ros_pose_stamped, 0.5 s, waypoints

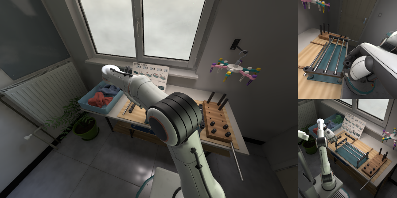R 483 342 245, 32 -12 -94, -21 -98 5, 12, tips 21 50 175, 34 84 178, 8 83 177, -14 61 80, -31 59 72. Base. Camera 21 183 730, 70 21 -68, 29 -96 0
pose: {position: {x: 0.4827, y: 0.3420, z: 0.2449}, orientation: {x: 0.979, y: -0.101, z: 0.170, w: 0.042}}
gripper: {position: 0.0119}
thumb: {thumb_x: 0.0212, thumb_y: 0.0502, thumb_z: 0.1754}
index: {index_x: 0.0338, index_y: 0.0837, index_z: 0.1782}
middle: {middle_x: 0.0082, middle_y: 0.0831, middle_z: 0.1773}
ring: {ring_x: -0.0140, ring_y: 0.0606, ring_z: 0.0795}
little: {little_x: -0.0311, little_y: 0.0594, little_z: 0.0722}
base: {forward: 0.0000, left: 0.0000, turn_left: 0.000}

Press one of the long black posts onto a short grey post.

pose: {position: {x: 0.4825, y: 0.3415, z: 0.2455}, orientation: {x: 0.979, y: -0.101, z: 0.171, w: 0.042}}
gripper: {position: 0.0201}
thumb: {thumb_x: 0.0212, thumb_y: 0.0455, thumb_z: 0.1757}
index: {index_x: 0.0337, index_y: 0.0884, index_z: 0.1783}
middle: {middle_x: 0.0082, middle_y: 0.0864, middle_z: 0.1766}
ring: {ring_x: -0.0142, ring_y: 0.0606, ring_z: 0.0795}
little: {little_x: -0.0303, little_y: 0.0589, little_z: 0.0726}
base: {forward: 0.0000, left: -0.0001, turn_left: 0.000}
